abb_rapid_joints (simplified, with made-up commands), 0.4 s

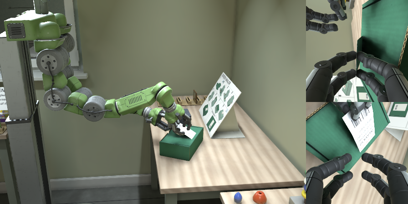R joints 12 0 59 51 53 -103 5, 650 -234 931, 47 26 -85, 82 24 52, 16, tips 18 -16 147, 18 16 147, -18 16 147, -18 -16 147. L joints -27 -5 34 63 24 -23 -14, 640 -123 903, 80 -53 -28, -23 16 -96, 0, tips 18 5 147, 18 -8 147, -18 -8 146, -18 6 146. Torso joints 708. Base. Camera 265 -1641 1599, 16 93 -34, 98 -17 -2
T_ROB_R: MoveAbsJ [12.4,0.2,59.1,51.4,52.8,-103.2,4.8], v10, fine, tool0;
T_ROB_R: g_MoveTo 16.1;
T_ROB_R: Set_thumb [18.4,-16.1,146.6];
T_ROB_R: Set_index [18.4,16.0,146.7];
T_ROB_R: Set_middle [-18.4,15.8,146.6];
T_ROB_R: Set_ring [-18.4,-15.9,146.7];
T_ROB_L: MoveAbsJ [-27.4,-5.4,34.3,63.4,24.3,-22.6,-13.7], v10, fine, tool0;
T_ROB_L: g_MoveTo 0.0;
T_ROB_L: Set_thumb [18.1,5.3,146.8];
T_ROB_L: Set_index [18.4,-7.6,147.1];
T_ROB_L: Set_middle [-18.4,-7.9,145.9];
T_ROB_L: Set_ring [-18.4,5.6,146.1];
Set_torso [708.4];
Set_base [0.0,0.0,0.0];

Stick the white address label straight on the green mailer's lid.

T_ROB_R: MoveAbsJ [-0.8,21.8,47.6,32.9,32.3,-99.3,29.3], v300, fine, tool0;
T_ROB_R: g_MoveTo 16.3;
T_ROB_R: Set_thumb [18.3,-16.3,146.6];
T_ROB_R: Set_index [18.4,16.1,147.0];
T_ROB_R: Set_middle [-18.4,16.1,146.7];
T_ROB_R: Set_ring [-18.4,-16.0,146.9];
T_ROB_L: MoveAbsJ [-27.8,-3.4,43.7,58.1,20.4,-50.4,4.6], v100, fine, tool0;
T_ROB_L: Set_thumb [18.1,0.2,144.5];
T_ROB_L: Set_index [18.4,-1.2,144.8];
T_ROB_L: Set_middle [-18.4,-3.8,144.2];
T_ROB_L: Set_ring [-18.4,2.4,145.0];
Set_base [0.1,0.1,0.0];
